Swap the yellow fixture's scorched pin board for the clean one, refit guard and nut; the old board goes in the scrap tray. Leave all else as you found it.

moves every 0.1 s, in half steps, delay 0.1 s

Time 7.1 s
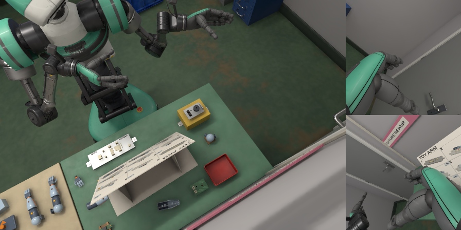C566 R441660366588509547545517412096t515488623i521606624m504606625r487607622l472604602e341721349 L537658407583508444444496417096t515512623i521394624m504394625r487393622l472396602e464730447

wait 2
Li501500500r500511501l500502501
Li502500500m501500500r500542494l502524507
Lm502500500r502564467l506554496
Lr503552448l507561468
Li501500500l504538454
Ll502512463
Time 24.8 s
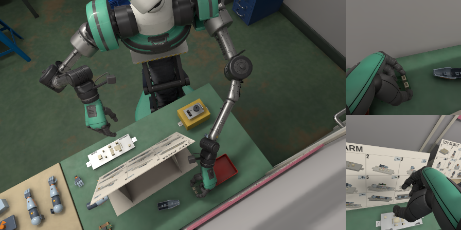C566 R434690321526597501502500400026t515518624i515575625m506543574r490540566l479539560e363696378 L511757271449580468447500585021t514478624i516428625m506456573r490459564l479461558e554693382

L501498502500498500500t500495500
Lt500496500i499504500
Lt500501500i499500500
Lt501495499i501505499r500500499l500500499
Lt501490497i501510497m500500497r500500497l500500498
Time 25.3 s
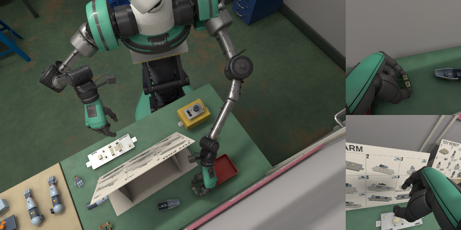C566 R434690321526597501502500400026t515518624i515575625m506543574r490540566l479539560e363696378 L512757272449580468446500584016t515475625i515431625m506456574r490460566l479461560e555693382

Lt501486496i502514496l501500497
Lt501486496i501513497m500500497r500500497
Lm500500497r500500497l501499497
Lm500500497r500500497
Lm500500497r500500497l500500498
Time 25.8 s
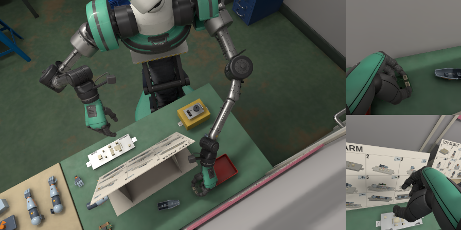C566 R434690321526597501502500400026t515518624i515575625m506543574r490540566l479539560e363696378 L512757272449580468446500584013t515472624i515432625m506456570r490460562l479461556e555693382

Lm500500497r500499497l500500498
L500498500
L502490499t501488497m500500497r500499497l500499498
L504480499
L515468496
L527462495m500499498r500499499l500499499
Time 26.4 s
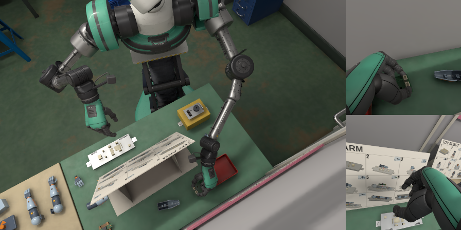C566 R434690321526597501502500400026t515518624i515575625m506543574r490540566l479539560e363696378 L512754271449580468446500584013t515472624i515432625m507456565r490459557l478460552e556693382

L539462503
L550468516
L561476532r500499499l500499499e558480532
L566482544e567480543
L564482554e567484551
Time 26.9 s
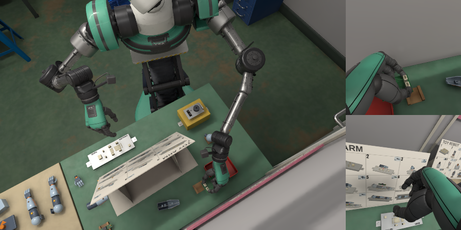C566 R434690321526597501502500400026t515518624i515575625m506543574r490540566l479539560e362696378 L525746275450580468446500584014t515472624i515432625m507455563r490458556l478458551e566688387

L554482561501502502500e563486556
L528478571501510502500e559480558
L500478578500520500500
L479474581500524500500
L472474581501524502500
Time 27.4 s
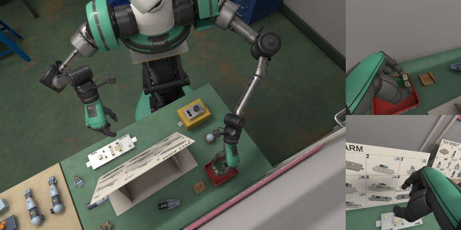C566 R435690321526597501502500400026t515518624i515575625m506543574r490540566l479539560e362696378 L532740293447580472454501589014t515472624i515432625m507455563r490458556l478458551e582683401

L467476582501522502500
L467476582501522502500
L463476581502522499500e525476542
L462478579502524499500e521474537
L458480577501522502500
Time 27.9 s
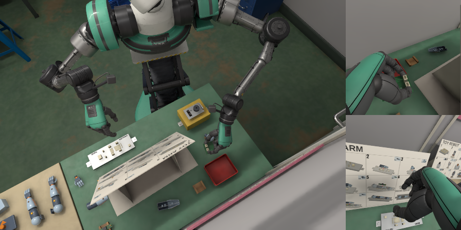C566 R435690321526597501502500400026t515518624i515575625m506543574r490540566l479539560e363696378 L524733315443580482471501596014t515472624i515432625m507455563r490458556l478458551e590679414

L454484576501522502500
L447486574501520502500
L444488570501520502500
L439490567500520500500
L436494564500518500500
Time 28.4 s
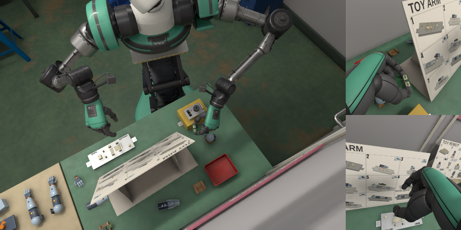C566 R434690321526597501502500400026t515518624i515575625m506543574r490540566l479539560e362696378 L511729334440580493489500599014t515472624i515432625m507455563r490458556l478458551e594676422

L429502555500506500500e494512487
L422508544501494502500
L414512531501486502500
L412516522500480500500
L410518518500476500500e444566427
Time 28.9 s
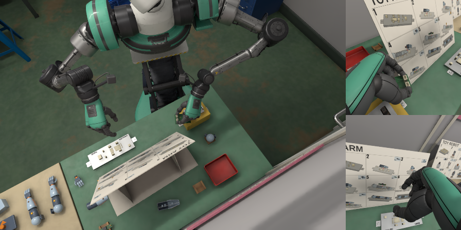C566 R434690321526597501502500400026t515518624i515575625m506543574r490540566l479539560e362696378 L490731346440580493488500599014t515472624i515432625m507455563r490458556l478458551e591682417

L412520517500474500500e432566426
L418530511500474500500e423570434
L427540507500474500500e418570449
L443554504499476498500e425564467
L457562499497476500500e435556482
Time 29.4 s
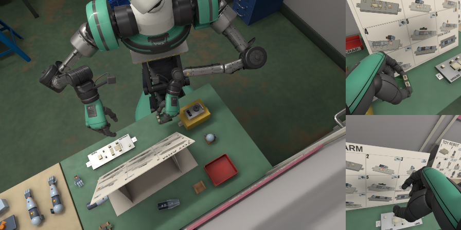C566 R434690321526597501502500400026t515518624i515575625m506543574r490540566l479539560e363696378 L469739348443580480465499594014t515472624i515432625m507455563r490458556l478458551e573700400

L471566496498478501500e444550492
L476562494500480500500e452542499
L483546496500486500500
L489528496500490500500
L496514498
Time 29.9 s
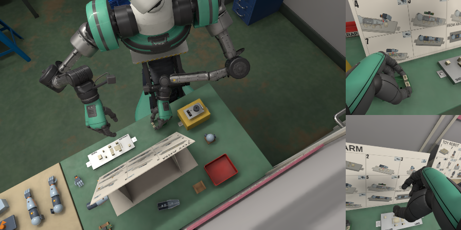C566 R434690321526597501502500400026t515518624i515575625m506543574r490540566l479539560e362696378 L463754347448580470450500586014t515472624i515432625m507455563r490458556l478458551e559712398

hold
hold
hold
L500506500
L500514500
L500520500
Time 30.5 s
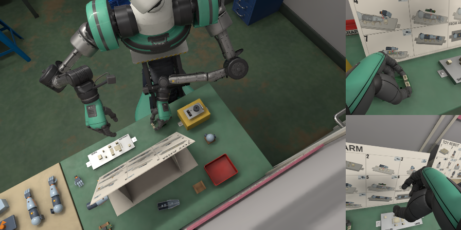C566 R434690321526597501502500400026t515518624i515575625m506543574r490540566l479539560e362696378 L463756347448580469448500586014t515472624i515432625m507455563r490458556l478458551e557713399

L500518500t500491498i502510498
Lt500497499i501503499
Lt500501500i500499500
Lt500501500
Lt500502500i499498500
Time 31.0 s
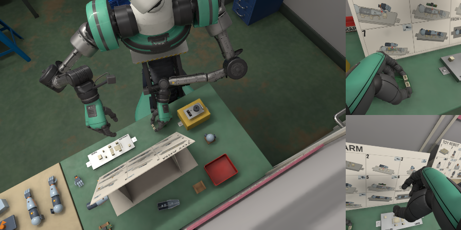C566 R434690321526597501502500400026t515518624i515575625m506543574r490540566l479539560e362696378 L463759346448580469448500586015t515473624i515431625m507455563r490458556l478458551e557714399

Lt501502500i500498500
Lt500507500i500494500m500500502r500501502l500501501
L500500500t500507500m500501506r500503503l501503503
Lr500502506l501503504
Li500498500m500500506l501501505
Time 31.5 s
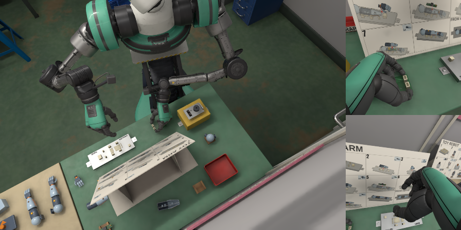C566 R434690321526597501502500400026t515518624i515575625m506543574r490540566l479539560e362696378 L463759346448580469448500586024t515479624i515426625m507456565r490459558l478459552e557714399

Lm500500506l500500504
Lt500501500r500500502l501501503
Lr500500502l501501502
Lr500500502l500500502
Lr500500502l500500501
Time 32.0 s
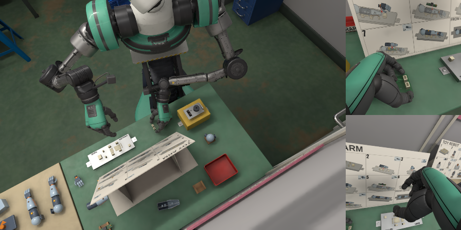C566 R434690321526597501502500400026t515518624i515575625m506543574r490540566l479539560e362696378 L463760346448580469448500586027t515482624i515424625m507456574r490460564l479461559e557714400

Lr500500502l500500501
L501490502
L504480502e506490492
L506466500499506496500
L506458498499514490500
L508456491501526483500
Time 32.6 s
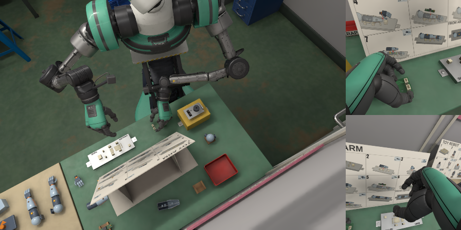C566 R434690321526597501502500400026t515518624i515575625m506543574r490540566l479539560e362696378 L463755347449581470451501587027t515482624i515424625m507456574r490460566l479461559e558713398

L508458485501536476500
L507458484500542472500e521436466
L506458482501544470500
L506456482503546469500
L506456482501546470500
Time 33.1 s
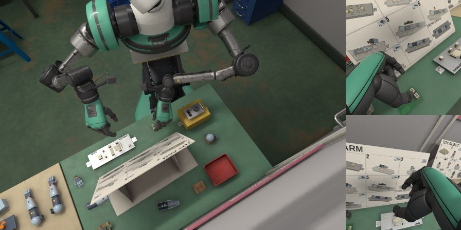C566 R434690321526597501502500400026t515518624i515575625m506543574r490540566l479539560e362696378 L465744343462591487485508599027t515482624i515424625m507456574r490460566l479461559e564699391

L507456484500546469500
L507458484500544469500
L504458483501544470500e497430474
L504460483502544472500
L504464486502538475500
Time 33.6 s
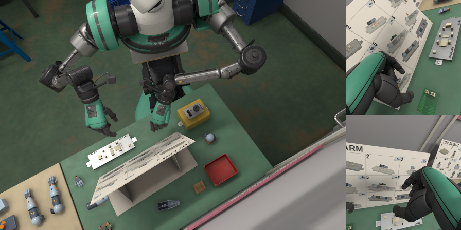C566 R434690321526597501502500400026t515518624i515575625m506543574r490540566l479539560e362696378 L468733339485599499528505596027t515482624i515424625m507456574r490460566l479461559e565682384

L504470489500530479500
L502480493500522484500
L500488497501514492500
L502494499500506497500
hold
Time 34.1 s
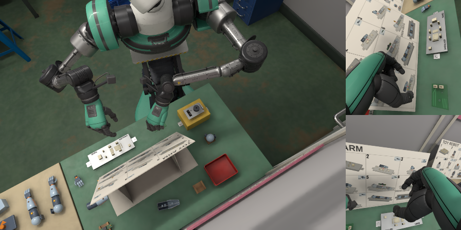C566 R434690321526597501502500400026t515518624i515575625m506543574r490540566l479539560e362696378 L469727338499600501548499588027t515482624i515424625m507456574r490460566l479461559e563672381

hold
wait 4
L501502502
hold
L498500501
hold
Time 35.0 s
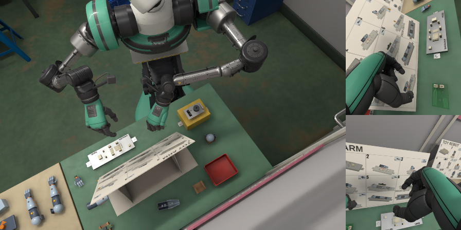C566 R434690321526597501502500400026t515518624i515575625m506543574r490540566l479539560e362696378 L469727338499600501548499588027t515482624i515424625m507456574r490460566l479461559e563672381

hold
Lt500504501i501495501m499500504
Lt500512502i503486502m499495523
Lt500522500i505477500m498477542
Lt501524498i506478498m498446544
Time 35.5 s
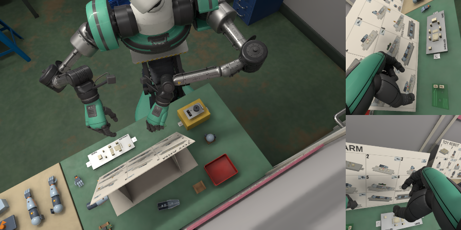C566 R434690321526597501502500400026t515518624i515575625m506543574r490540566l479539560e362696378 L469727338499600501548499588041t514490625i516414627m507455588r490460566l479461559e563672381

Lt501518498i506484498m500444528
Lm503460509
Lt500504499m502483500
hold
hold
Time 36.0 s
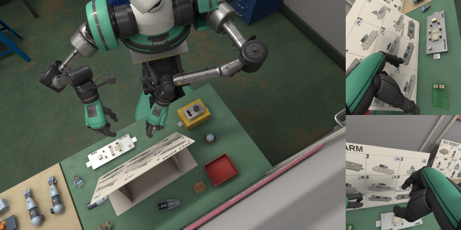C566 R434690321526597501502500400026t515518624i515575625m506543574r490540566l479539560e362696378 L469727338499600501548499588096t515512623i523395625m506395625r490460566l479461559e563672381

B498503506
B493511521
B487521540
B482528554
B479533562
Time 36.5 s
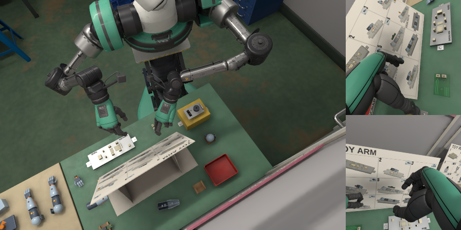C566 R448691322526596503510500401026t515518624i515575625m506543574r490540566l479539560e370696376 L481728342500600502541499591096t515512623i523395625m506394625r490460566l479461559e570672390

B478533563
B480530557
B485523545
B491514528
hold
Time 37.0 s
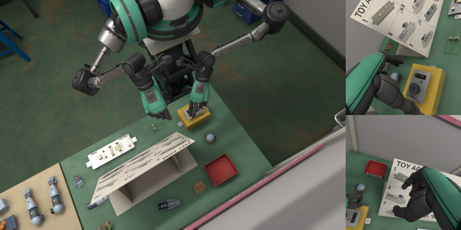C566 R485690336524597507530500404026t515518624i515575625m506543574r490540566l479539560e398696372 L513727362499600500522500597096t515513623i523395625m506394625r490460566l479461559e591672427

hold
hold
hold
hold
hold
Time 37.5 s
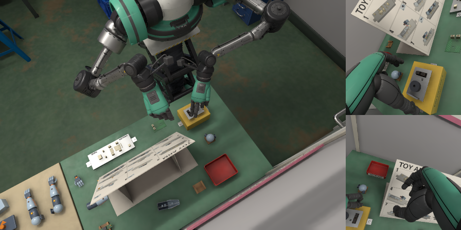C566 R485690336525597508530500405026t515518624i515575625m506543574r490540566l479539560e400696371 L513727362499600501522499598096t515513623i523395625m506394625r490460566l479461559e592673430

hold
hold
hold
hold
hold
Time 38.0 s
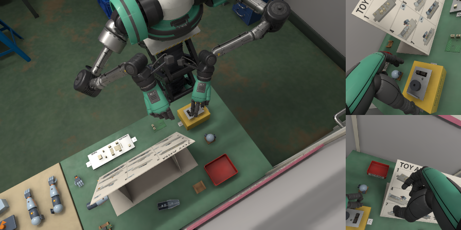C566 R486690336525597508530500405026t515518624i515575625m506543574r490540566l479539560e400696371 L514727362499600501522499598096t515513623i523395625m506394625r490460566l479461559e592672430

hold
hold
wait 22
R498504501502498496500 L498492501t500490502i500505501m500505501
R496510501505496490500 L498488501t500485502i500510501m500511501
R490530506507492484500 L497502500499500498500t500484501i500511500m500512500
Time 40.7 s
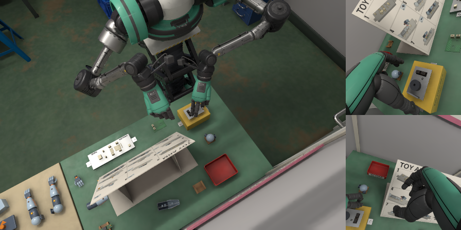C566 R486691336525596508531500405026t515518624i515575625m506543574r490540566l479539560e400696372 L514727362499600501521499598096t515511623i523397625m506395625r490460566l479461559e592672430

R482554510507488481500 L497520500t500489500m500511500
R476576512508488478500 L497526500499500498500t500490500i501507499m500511500
R473590515509488477500e495588612 L497520500t500488500i501511500m500512500
R470598517510490478500 L500512500t500487500i500512500m500512500
R470596517509490479500 Lt500489500i500512500m501512500
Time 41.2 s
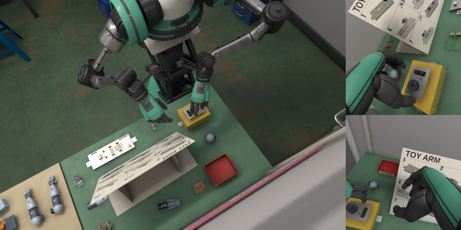C566 R481705339541589518540501408026t515518624i515575625m506543574r490540566l479539560e395712392 L513730362500600500521500598061t515490625i524413625m506414626r490460566l479461559e591674430

R473584515509490479500 Lt500502500i500503500m501504500
R479568512509490479500 Lt500497499i500503500m500503499r500500499l500499500
R487544506507492484500 Lt500500499i500502500m500503500r500500501
R494522502505494488500 Lt500496500i500505500m500505500
R498506501503496495500 Li500502500m500502500r500500501
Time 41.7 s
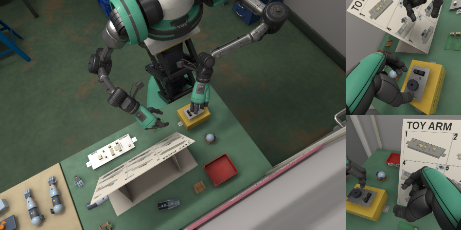C566 R476725343554579529548500412026t515518624i515575625m506543574r490540566l479539560e397723415 L513731362500600500521500598043t515481624i524423626m506424625r490460565l479461559e591675430

Lt500492499i500504499m500504499r500499498l500500499
Lt499500500i500501500m500501500r500500499l501500500
Lt500495499i500504499m500504499
Lt500501500i500501500m500501500r500500501l500500501
L500510500t500498500m500501500
L503520500t501492499i499503500m500504499r500500498l500500499
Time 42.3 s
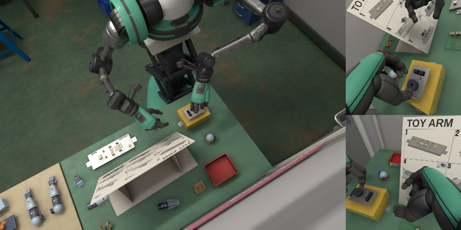C566 R476726343556577531549500413026t515518624i515575625m506543574r490540566l479539560e397723415 L513731362500600500521500598031t515476624i524429625m506430625r490460566l479461559e591675430

L503530500t500499500i500500501m500501500r499500500l500501500
L503532500t500503501m500499501
L502528499498500501500m500497501r500500501l500500501
L502522499
L500512500
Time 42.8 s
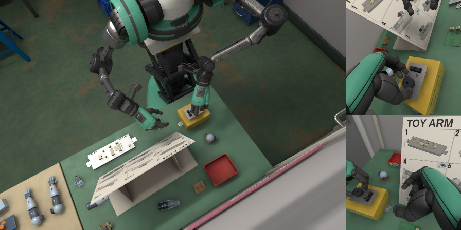C566 R476726343556577531549500413026t515518624i515575625m506543574r490540566l479539560e397723415 L514738362500600500521500598032t515476624i524429626m506430625r490460566l478461560e591678430

hold
hold
Lt500496500i500505500m500503500
Lt500493500i500507500m500505500
Li500507500m500505500
L500500500t500499500i500507500m500505500
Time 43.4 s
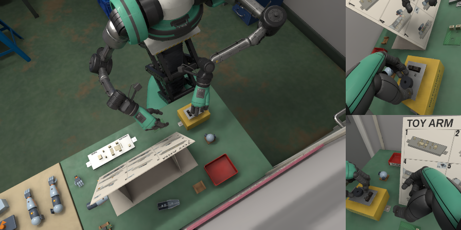C566 R476726343556577531549500413026t515518624i515575625m506543574r490540566l479539560e397723415 L514740362500600500521501598028t515475625i524433626m506432625r490460566l478461560e591679431

Lt500500499i500507499m500505500
Li500502499m500505500
Lt500492498i499504498m500502499
Lt501482496i499507498m500504498r500500498l501500498
Lt502475493i498511497m499507496r500500497l501500497
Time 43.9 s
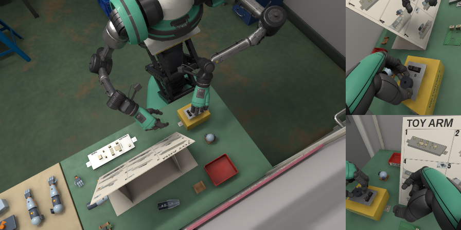C566 R476726343556577531549500413026t515518624i515575625m506543574r490540566l479539560e397723415 L514740361500600499521501598023t515475624i524438625m507437625r490460566l478461560e591679430

Lt501480495i498510497m499506497
L500500500500492500500m499507497r500500497l501500497e500494497
L502500499500460500500r500500497e482506481
L502498499500424500500i499511497m500508497l500500498
L502498499500404500500t502480495r500500497l500500498e443530457
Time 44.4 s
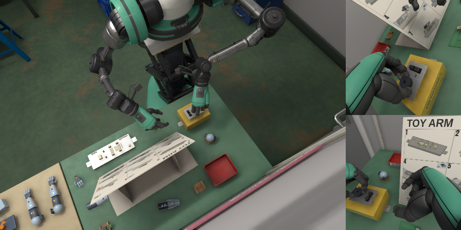C566 R476726343556577531549500413026t515518624i515575625m506543574r490540566l479539560e397723415 L514740362499600500502500600021t514473624i524438626m506436625r490460561l479461555e590680429

L502498499500400500500t503480494i498511497l500500498
R500500500 L500498500499400498500t503479494r500499497l500499498e423530455
L500498500499408498500t503483495i498508497m500507497
L500496500499442498500t501494499i500503499m500502499r500500501l500500501
L500496500500476500500t500501500i501500500m500499500
